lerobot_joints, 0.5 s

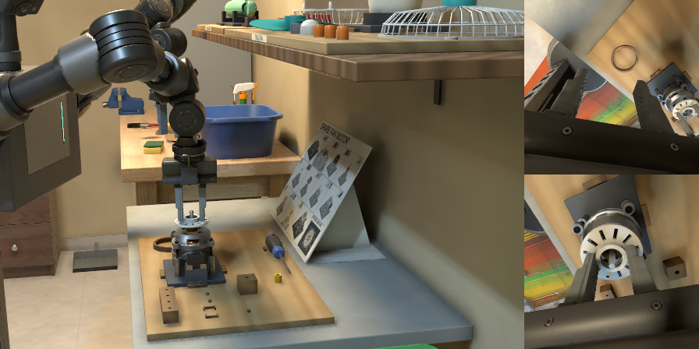R joints 115 9 -111 108 -65 19 -93, 466 -57 145, -1 3 -100, 98 20 0, 34. L joints 136 30 -100 135 -70 37 67, 361 183 282, 1 0 -100, 76 -65 0, 55. Torso joints 682. Base. Camera 822 -1457 558, -14 96 -22, 99 14 -1
{"right_j1.pos": 115.0, "right_j2.pos": 8.9, "right_j3.pos": -110.5, "right_j4.pos": 108.2, "right_j5.pos": -64.9, "right_j6.pos": 18.5, "right_j7.pos": -92.5, "right_grip.pos": 30, "left_j1.pos": 136.1, "left_j2.pos": 30.5, "left_j3.pos": -100.3, "left_j4.pos": 134.8, "left_j5.pos": -70.3, "left_j6.pos": 37.1, "left_j7.pos": 66.9, "left_grip.pos": 50, "t1.pos": 682.4, "forward.pos": 0.0, "left.pos": 0.0, "turn_left.pos": 0.0}

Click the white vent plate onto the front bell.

{"right_j1.pos": 113.2, "right_j2.pos": 11.1, "right_j3.pos": -110.2, "right_j4.pos": 108.4, "right_j5.pos": -63.0, "right_j6.pos": 17.7, "right_j7.pos": -93.4, "right_grip.pos": 19, "left_j1.pos": 136.1, "left_j2.pos": 30.4, "left_j3.pos": -100.3, "left_j4.pos": 134.7, "left_j5.pos": -70.4, "left_j6.pos": 37.1, "left_j7.pos": 66.9, "left_grip.pos": 50, "t1.pos": 682.4, "forward.pos": 0.0, "left.pos": 0.0, "turn_left.pos": 0.0}
